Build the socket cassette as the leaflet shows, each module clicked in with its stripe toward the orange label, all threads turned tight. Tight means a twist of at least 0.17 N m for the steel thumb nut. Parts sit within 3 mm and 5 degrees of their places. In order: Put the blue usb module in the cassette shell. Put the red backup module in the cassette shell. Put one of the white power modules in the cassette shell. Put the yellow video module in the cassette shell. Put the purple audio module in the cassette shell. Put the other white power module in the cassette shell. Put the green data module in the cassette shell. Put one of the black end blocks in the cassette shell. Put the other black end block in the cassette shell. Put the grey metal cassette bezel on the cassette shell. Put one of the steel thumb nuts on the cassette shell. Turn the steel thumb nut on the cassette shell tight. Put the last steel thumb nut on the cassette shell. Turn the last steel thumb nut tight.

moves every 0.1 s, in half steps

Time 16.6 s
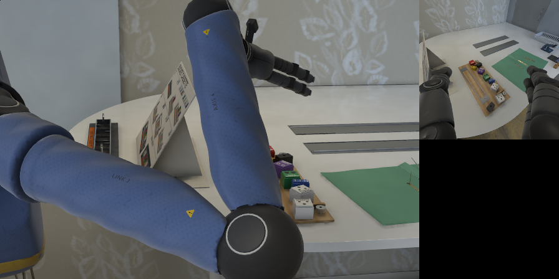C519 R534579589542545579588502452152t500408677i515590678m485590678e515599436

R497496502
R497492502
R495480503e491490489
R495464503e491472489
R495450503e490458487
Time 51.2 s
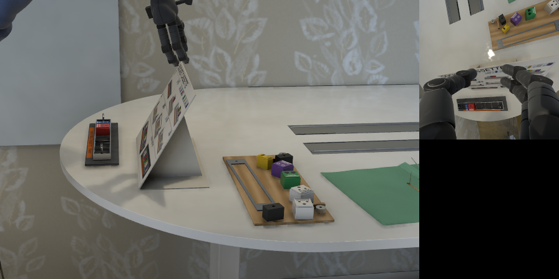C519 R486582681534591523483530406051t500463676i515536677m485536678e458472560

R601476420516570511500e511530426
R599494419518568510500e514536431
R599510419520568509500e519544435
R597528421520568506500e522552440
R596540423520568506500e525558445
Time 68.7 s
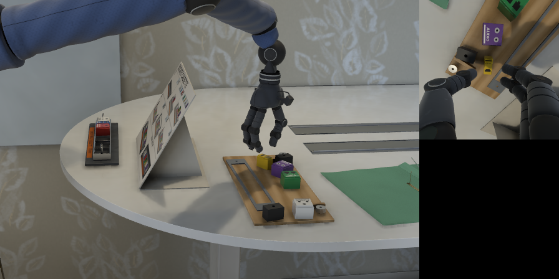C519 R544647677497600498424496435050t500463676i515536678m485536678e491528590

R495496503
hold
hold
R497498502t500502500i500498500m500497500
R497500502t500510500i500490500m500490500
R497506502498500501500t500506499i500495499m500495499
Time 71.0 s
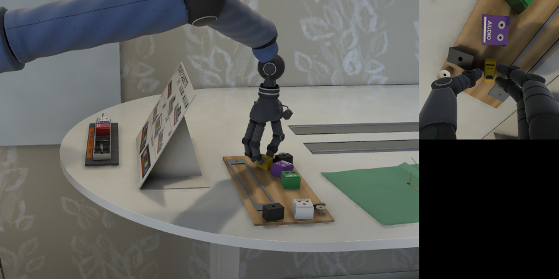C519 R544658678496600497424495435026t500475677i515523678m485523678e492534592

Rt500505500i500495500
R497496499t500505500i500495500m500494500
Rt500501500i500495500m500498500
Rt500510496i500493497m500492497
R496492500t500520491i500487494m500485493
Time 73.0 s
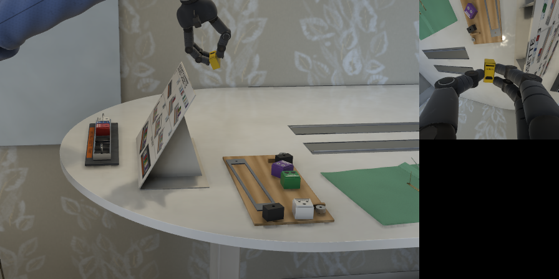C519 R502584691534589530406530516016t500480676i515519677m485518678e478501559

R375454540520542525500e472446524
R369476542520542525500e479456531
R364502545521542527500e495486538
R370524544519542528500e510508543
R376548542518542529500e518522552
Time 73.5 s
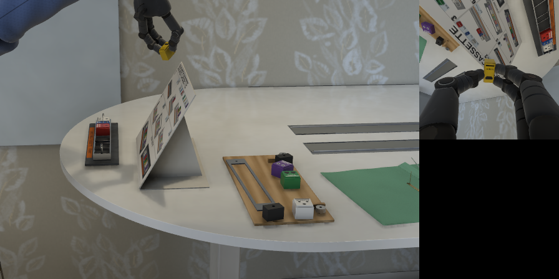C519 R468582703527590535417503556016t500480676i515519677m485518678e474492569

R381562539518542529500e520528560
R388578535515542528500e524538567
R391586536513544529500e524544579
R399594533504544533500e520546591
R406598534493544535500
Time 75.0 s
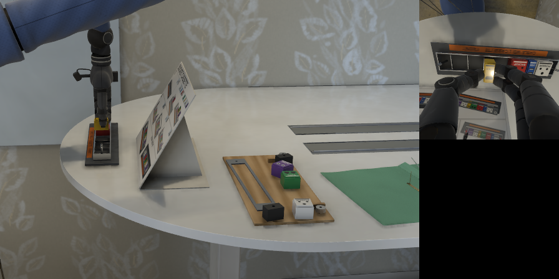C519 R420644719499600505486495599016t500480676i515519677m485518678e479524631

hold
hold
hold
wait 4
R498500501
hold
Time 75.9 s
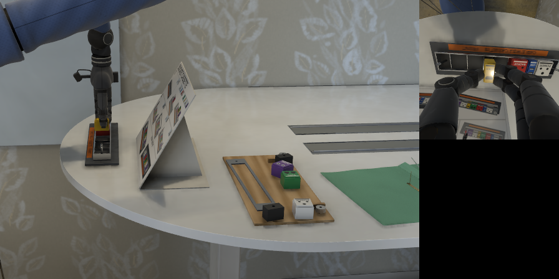C519 R421645719499600505486495599016t500480676i515519677m485518678e479524631

hold
R496498500
hold
R497502502
R498506501499498498500
R498518501
R498530501
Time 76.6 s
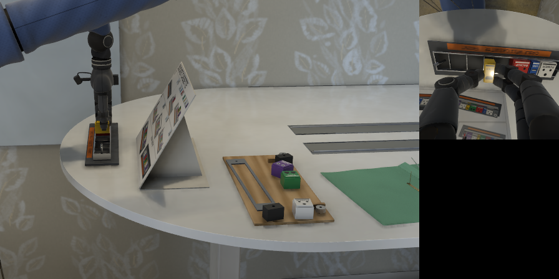C519 R421649719499600505485495599016t500480676i515519677m485518678e480527633

R496536500
R497532502
R496526500
R497518499
R498514501e505508497
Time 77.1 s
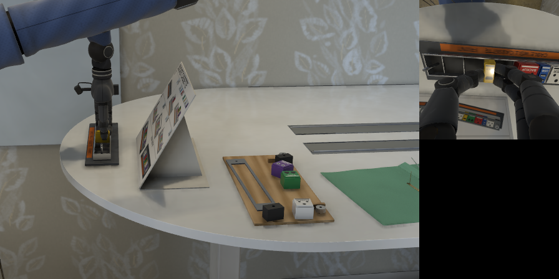C519 R421655719499600505485495599016t500480676i515519677m485518678e481531634

R497514502e503508501
R496516500e504512500
R496516500e504514500
R497514499500500500500
hold
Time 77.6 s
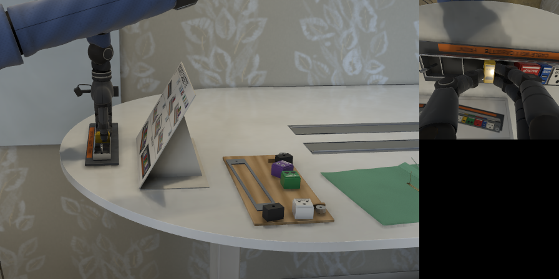C519 R421656719500600506485494599016t500480676i515519677m485518677e481532634

hold
R497516502
R497518502
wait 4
R498514501
R498506501
R498488501
R498470501
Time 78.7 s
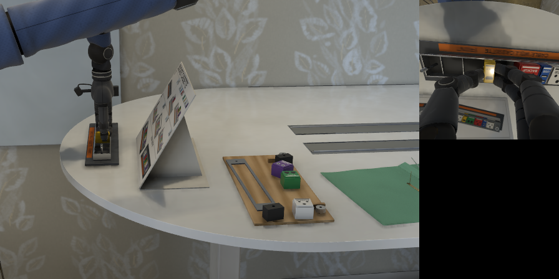C519 R421655719500600505485495599016t500480676i515519677m485518678e481532634

R496452500
R496448500e494464490
R496464500
R497480502
hold
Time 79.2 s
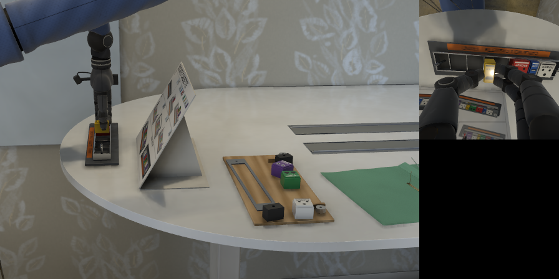C519 R421646719500600505485495599016t500480676i515519677m485518678e480525632

R498498501
hold
hold
hold
R497500502
R497504502
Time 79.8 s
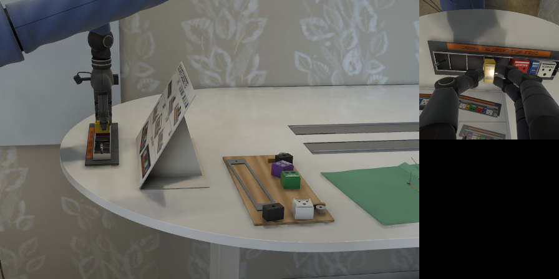C519 R421647719499600505485495599016t500480676i515519677m485518678e480525632

R498514501
R498524501
R497528502
R496528500502500499500
R496522500
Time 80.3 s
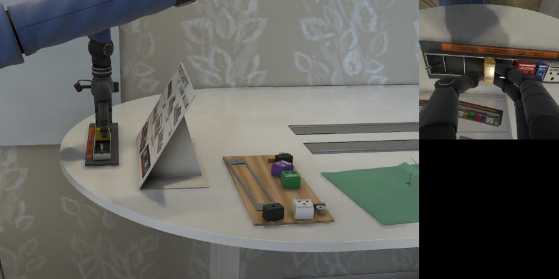C519 R421653719500600506485494599016t500480676i515519677m485518678e480529633

R497516499
R498514501
R497514502
R497514502
R497514502
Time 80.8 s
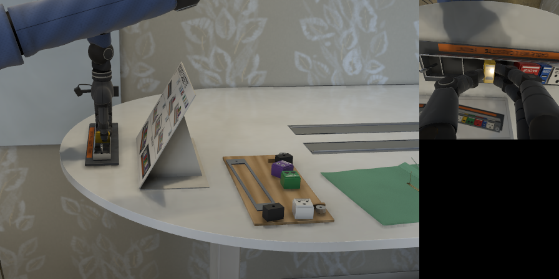C519 R421656719500600506485494599016t500480676i515519677m485518678e481532634

R498512501
hold
hold
R498514501
R498516501
R498518501
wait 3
R498516501
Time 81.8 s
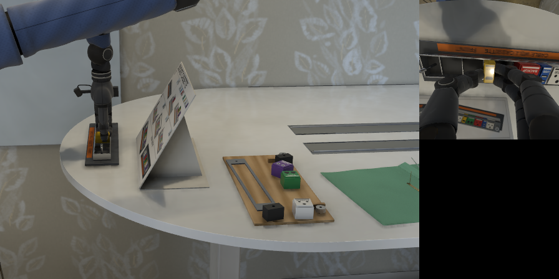C519 R421656719500600507485493599016t500480676i515518677m485518677e481533634

R498512501e499504503
R498504501
R498488501
R498470501
R498452501
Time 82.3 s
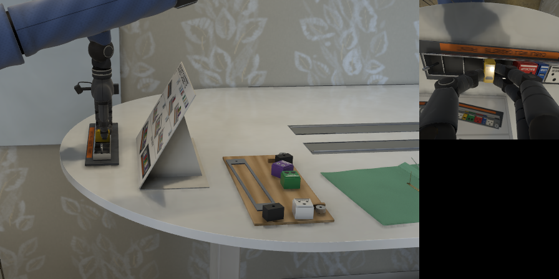C519 R421653719499600506485494599016t500480676i515519677m485518678e481530633

R496448500
R496464500
R496480500
hold
hold
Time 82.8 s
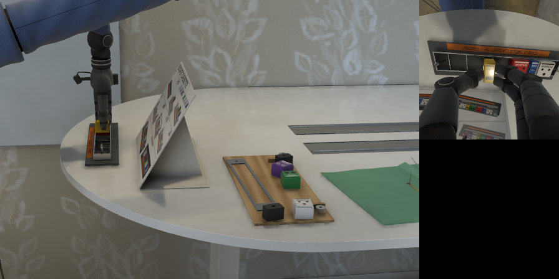C519 R421646719500600506485494599016t500480676i515519677m485518678e480525632

hold
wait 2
R498500501500502500500
R498506501
R497516502e500508504
R497524502
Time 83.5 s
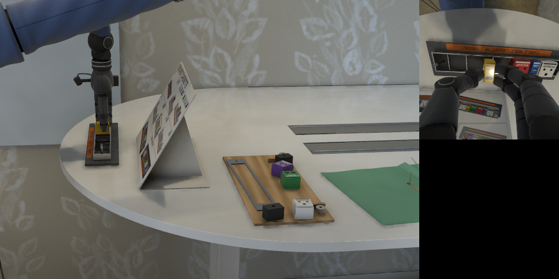C519 R421648719499600506486494599016t500480676i515519677m485518678e480526632

R497528502
R497528502
R497522502
R497516499
R497514499
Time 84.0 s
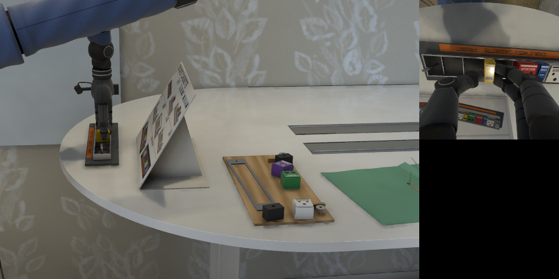C519 R421655719499600506486494599016t500480676i515519677m485519678e481531634

R498514501
R497516502
R497516502
hold
hold
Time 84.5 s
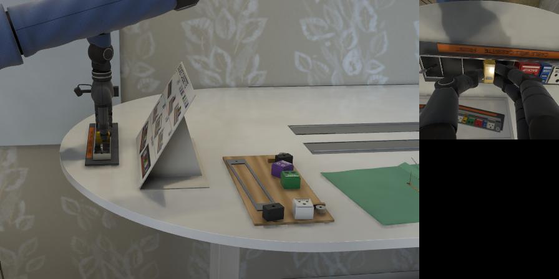C519 R421656719500600506486494599016t500480676i515519677m485518677e481532634

R498516501
R498518501
hold
R498518501
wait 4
R498514501
R498506501
R498488501
R498470501
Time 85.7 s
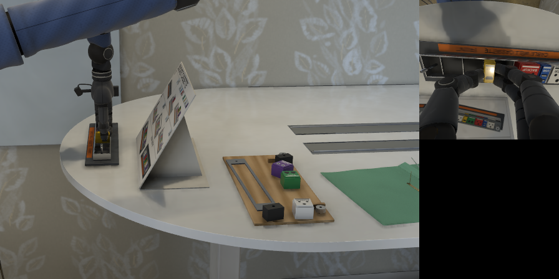C519 R421655719500600506486494599016t500480676i515519677m485518678e481532633

R497452502e494464490
R496448500
R496464500
R496480500
hold
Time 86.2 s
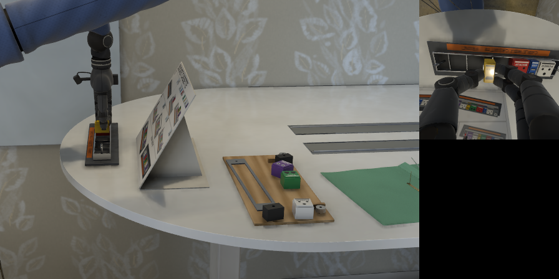C519 R421646719500600506486494599016t500480676i515519677m485519678e480525632

R499498503
hold
hold
hold
R496500500
R496506500501500497500
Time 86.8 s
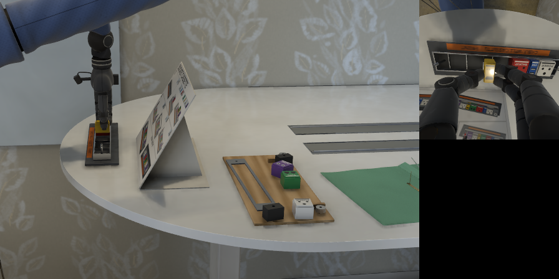C519 R421647719500600506486494599016t500480676i515519677m485519678e480525632

R497516502
R497526502
R497530499
R497528499
R497520502
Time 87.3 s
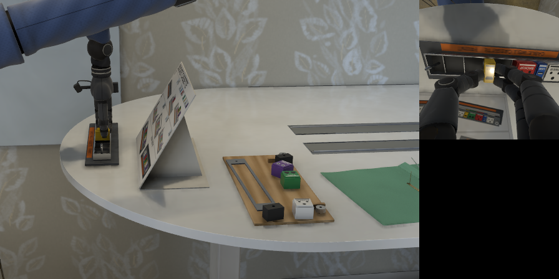C519 R421653719500600506486494599016t500480676i515519677m485519678e480530633

R498516501
R498516501
R498514501
R498516501
R498514501
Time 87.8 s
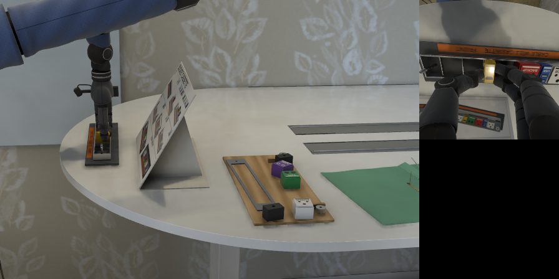C519 R421656719500600506486494599016t500480676i515519677m485518678e481532634

R498514501
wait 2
R498516501
R498518501
Re503508501
hold
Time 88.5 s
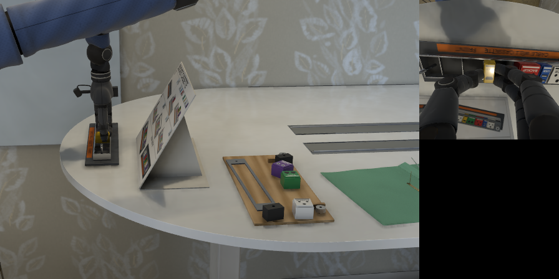C519 R421656719501600507486493599016t500480676i515519677m485518677e481532634

hold
Rt500519492i500486495m500484495
R498514501t500507498i500495499m500495499
R498508501t500499500i500501500m500501500
R498498501t500498500i500502500m500502500
R498476501t500498500i500503500m500504501
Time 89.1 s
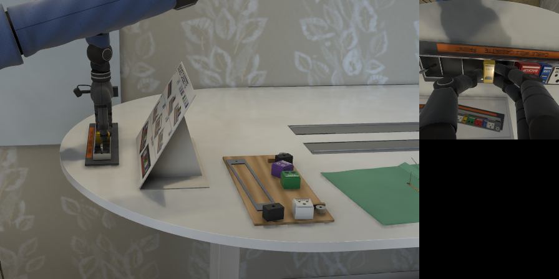C519 R421656719501600507486494599020t500477676i515520677m485519677e481532634

R497456499t500497500i500504500m500505501
R496452493496500500500t500488500i500512501m500513501
R492466484490500499500t500486500i500514501m500514500e488466503
R492482475483500499500m500511500e475450517
R493492469480502498500i500506500m500506500e466440525
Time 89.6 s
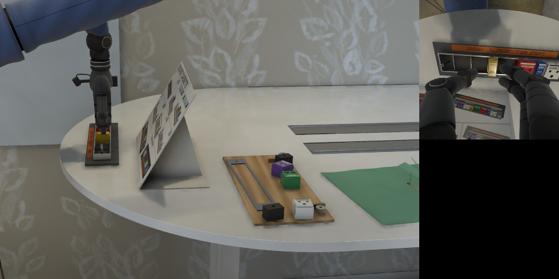C519 R420648716501600500486500599048t500463676i515533678m485534678e477522634

R495498473482502497500i500503500e474460523
R497500479486500499500
R498500489491500501500
R500500496
R497506499
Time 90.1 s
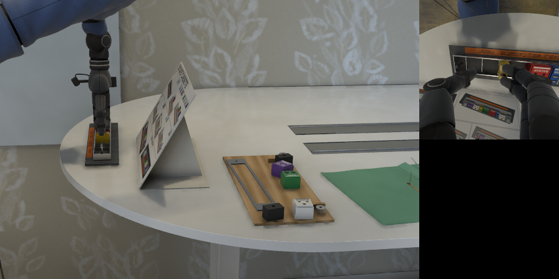C519 R420648711501599490487510599052t500462676i515536678m485536678e474516638

R496510500
R495508503
R497504502
R496506500
R497508499
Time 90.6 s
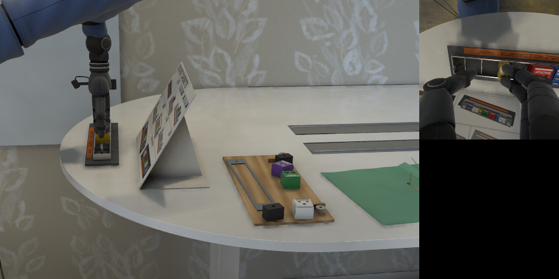C519 R420649711501599490487510599051t500462676i515536678m485536678e474518639

R497512499
R497512499
R498510501i500502501m500502501
Ri500503501m500503501
hold
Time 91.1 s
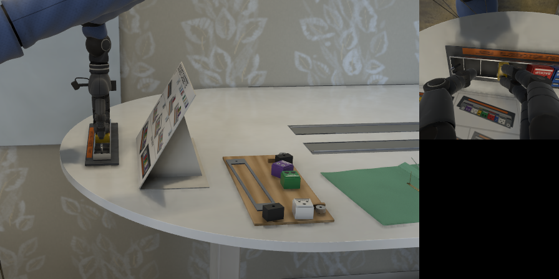C519 R420650711501600491487509599050t500462676i515535677m485535677e474519638

Ri500504501m500504501
hold
Ri500504502m500504502
R497506499
R497502499
R499488498
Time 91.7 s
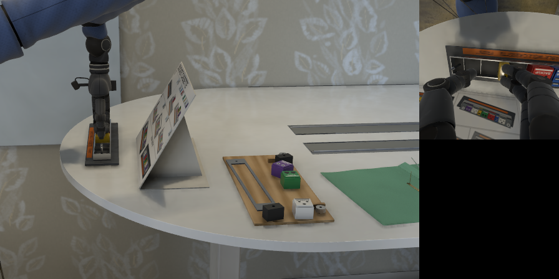C519 R420650711501600491486509599052t500462676i515536678m485536678e474519638

R501462497499500498500
R510432494504502495500i500501500m500501500e495450465
R528406488514506492500i500498499m500498499e503432428
R546394479525510487500e512432392
R564392471535512481500e516438364
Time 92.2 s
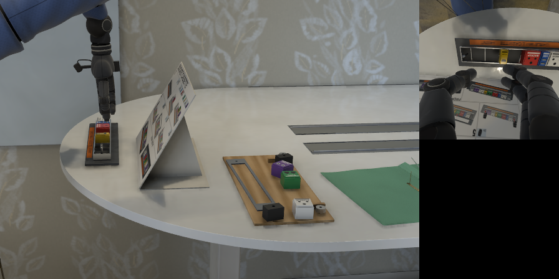C519 R426632709507600501491500600053t500462676i515537678m485537678e475505623

R574396467539516479500e514446356
R579400469535518481500e509456359
R583404471526520484500
R583410471517520490500
R588410472510520494500
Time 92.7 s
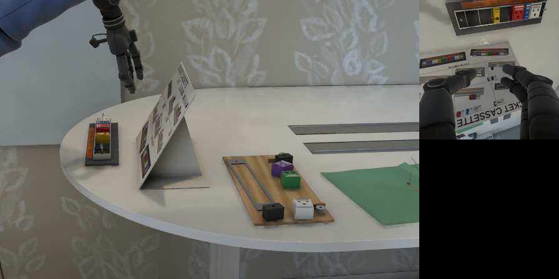C519 R449606700524594525505473596053t500462676i515537678m485537678e476494588

R594412469507520496500e490480403
R594420466505520497500e488482414
R599424466505520497500e490490417
R605438465505520497500e480482428
R613456462504520495500e477478435
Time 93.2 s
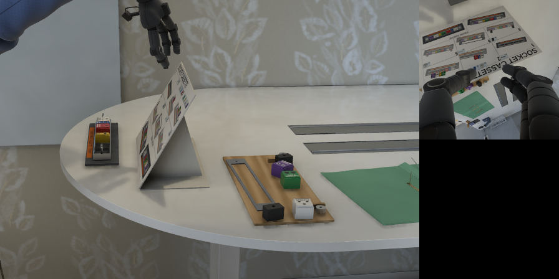C519 R476585690531592525522467592053t500462676i515537678m485537678e472488565

R616480460504520495500e491500442
R616510460504520495500e512530451
R613538462506520494500e525550459
R609558464506520494500e529558464
R603572466507520496500e531562467
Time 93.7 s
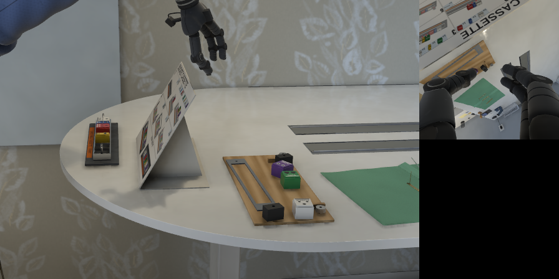C519 R508590679537590523537463585053t500462676i515537678m485537678e474495553

R595576468509518495500e531564470
R591582469508518493500e531568474
R588588468507518496500e530572477
R586590472506518499500e528570485
R586594472502520508500e529568499
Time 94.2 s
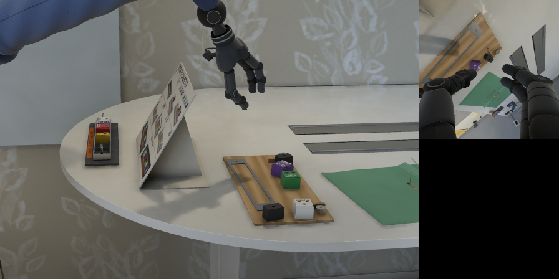C519 R534612669543588522550457575053t500462676i515537678m485537678e481511548

R583596475498520520500e531564524
R578596479490518534500e533558555
R569594482485516542500e533554583
R556586488482514544500
R535572493485512537500
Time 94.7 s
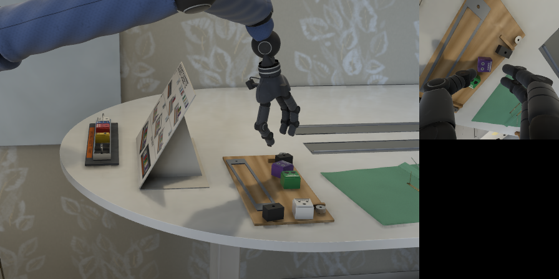C519 R553638663515598508571483568053t500462676i515537678m485537678e489525564

R517554497489508525500
R503534498494504513500
R496516498
R496504500
hold
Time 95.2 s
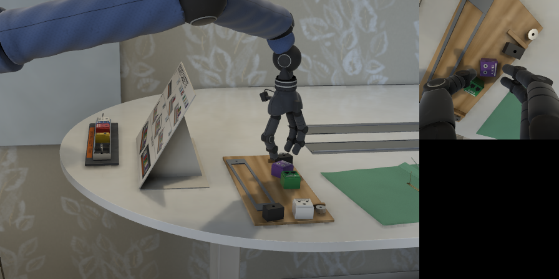C519 R556647662503600503575496566053t500462676i515537678m485537678e492531573

hold
hold
R498498501
hold
hold
